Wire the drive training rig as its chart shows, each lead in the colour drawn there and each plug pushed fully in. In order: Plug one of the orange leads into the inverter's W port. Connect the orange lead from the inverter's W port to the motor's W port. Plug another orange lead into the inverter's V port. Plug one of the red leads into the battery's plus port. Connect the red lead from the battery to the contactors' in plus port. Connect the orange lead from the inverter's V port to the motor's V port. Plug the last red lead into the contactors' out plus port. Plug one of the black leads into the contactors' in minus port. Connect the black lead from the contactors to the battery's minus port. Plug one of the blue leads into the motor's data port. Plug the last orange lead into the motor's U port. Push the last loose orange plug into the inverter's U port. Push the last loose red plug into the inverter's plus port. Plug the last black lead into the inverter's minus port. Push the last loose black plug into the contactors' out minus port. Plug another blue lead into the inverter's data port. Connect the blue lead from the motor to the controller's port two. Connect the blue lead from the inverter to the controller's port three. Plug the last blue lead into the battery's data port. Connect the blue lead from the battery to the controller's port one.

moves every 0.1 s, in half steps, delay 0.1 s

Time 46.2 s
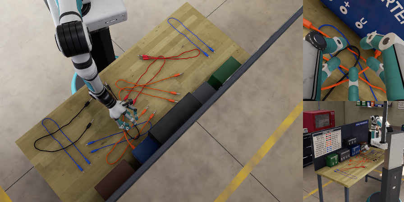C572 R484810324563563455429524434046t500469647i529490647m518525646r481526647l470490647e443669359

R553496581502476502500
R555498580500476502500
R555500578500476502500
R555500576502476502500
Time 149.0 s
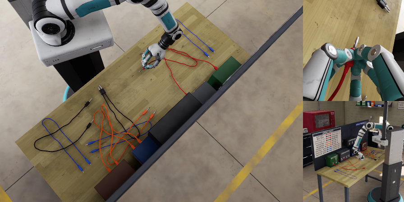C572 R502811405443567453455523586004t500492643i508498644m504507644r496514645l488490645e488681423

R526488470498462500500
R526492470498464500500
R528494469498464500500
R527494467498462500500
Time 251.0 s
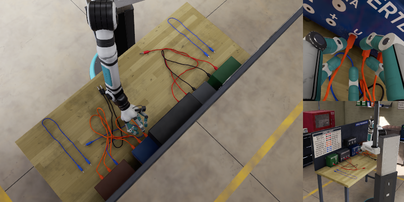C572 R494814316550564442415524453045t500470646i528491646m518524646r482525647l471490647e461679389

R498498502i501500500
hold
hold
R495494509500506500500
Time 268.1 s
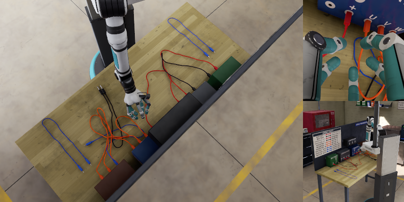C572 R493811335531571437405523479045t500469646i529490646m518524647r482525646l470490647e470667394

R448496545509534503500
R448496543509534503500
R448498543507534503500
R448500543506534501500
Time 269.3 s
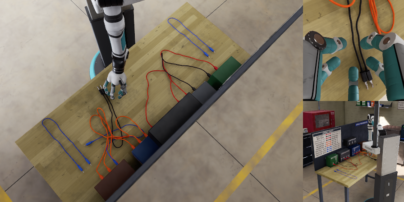C572 R458812363482582446419518555045t500469646i529490646m518524647r482525646l470490647e469659398

R449510538508534497500
R449510538508534497500
R453512536507534495500
R455514533505534495500
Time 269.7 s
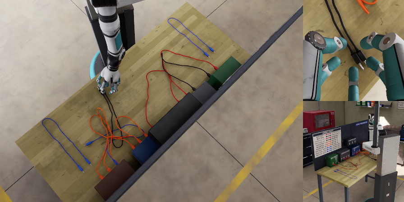C572 R447814371472586457436516575045t500469646i529490646m518524647r482525646l470490647e464659397

R458516531505534495500
R462518528505532495500
R469520523505530495500
R477522518506526497500
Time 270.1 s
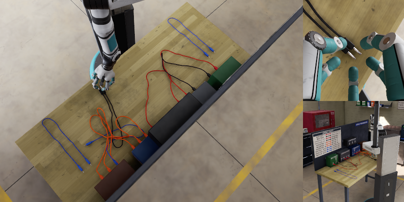C572 R437818378466589469458515590045t500469646i529490646m518524647r482525646l470490647e458661396

R486520512504522497500
R493516507502516498500
R497510505
hold
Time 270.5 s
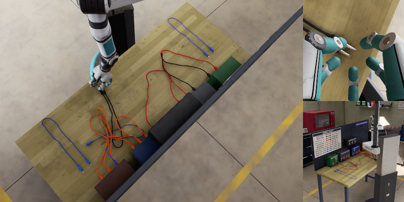C572 R434823381464591478475513596045t500469646i529490646m518524647r482525646l470490647e456664394

hold
hold
R488506500
R473516498
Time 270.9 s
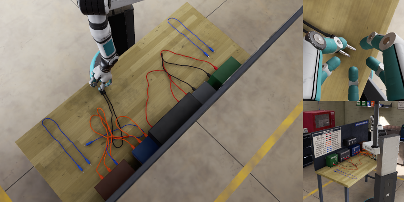C572 R433824381464591478475513596045t500469646i529490646m518524647r482525646l470490647e456665394

R467520497
R471520496
R482522499500502500500
R494522503
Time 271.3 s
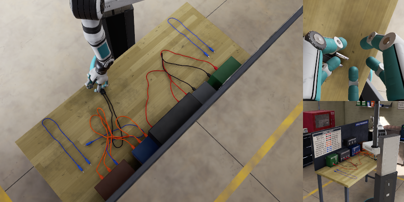C572 R427828380464591478475513596045t500469646i529490646m518524647r482525646l470490647e450669393

R500516502
R503514504l498500501
R509508505500500500500l496499502
R518504509l493499502
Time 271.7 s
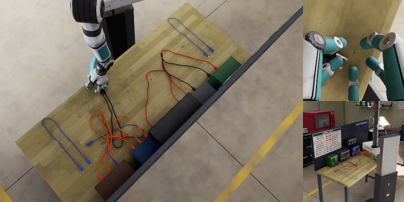C572 R428831381464591478476513596045t500469646i529490646m518524647r482525646l476491645e450673391

R524504510l491498503
R526502512l489498503
R527500514l489498503
R527502514l488499504
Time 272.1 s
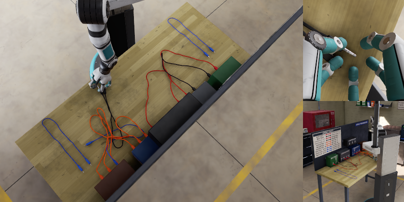C572 R433832383464591478476513596045t500469646i529490646m518524647r482525646l475491645e454673391

R527502514l488499504
R527502514l487499504
R527502514l486499504
R525500514l485499504
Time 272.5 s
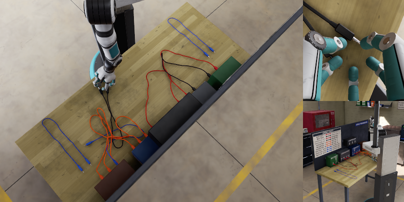C572 R438832385464591478476513596045t500469646i529490646m518524647r482525646l475490645e460673391

R516494510l485499504
R507486505l485500504
R503476504
R505470503l494500502
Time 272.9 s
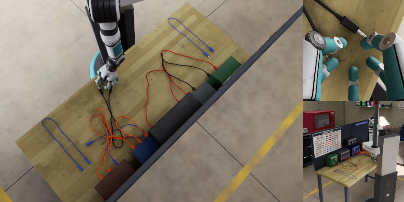C572 R441830386464591478476513596045t500469646i529490646m518524647r482525646l463490649e464672392

R523466506l505500499
R542466508l510500498
R533480507
R513494504l506501498
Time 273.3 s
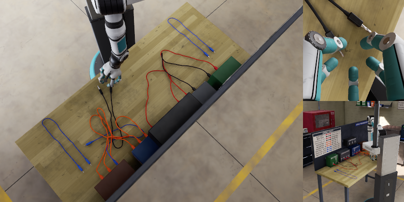C572 R447823387464591478475513596045t500469646i529490646m518524647r482525646l466490648e470665395

hold
hold
hold
R498492500504494497500
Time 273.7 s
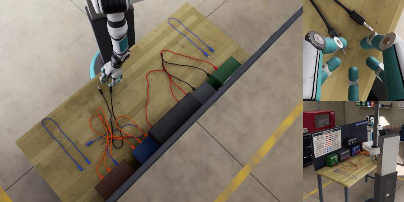C572 R448823387464591479476513596045t500469646i529490646m518524647r482525646l470491647e472664396

R498482500506488497500
R496476501509482494500
R496476501511478492500
R496476499513474492500
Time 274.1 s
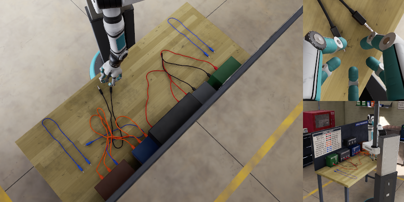C572 R448819387469593480466509594045t500469646i529490646m518524647r482525646l470491647e468660397

R495476497515468492500
R497476496515466492500
R497478496513466492500
R495482497513466490500
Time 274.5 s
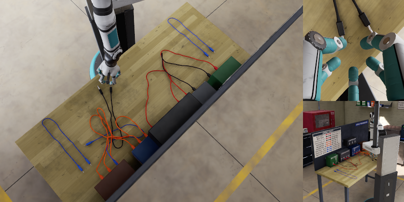C572 R448814386479596484445502583045t500469646i529490646m518524647r482525646l470491647e461653401

R495484497511466490500
R497486494509466493500
R497488496509466493500
R497490496509466491500
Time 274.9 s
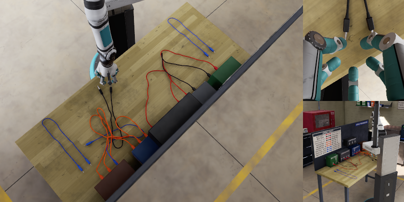C572 R448811385489599488425500566045t500469646i529490646m518524647r482525646l470491647e455648404

R495488495509466491500
R495490497507464491500
R497492496507464491500
R497492496507466491500
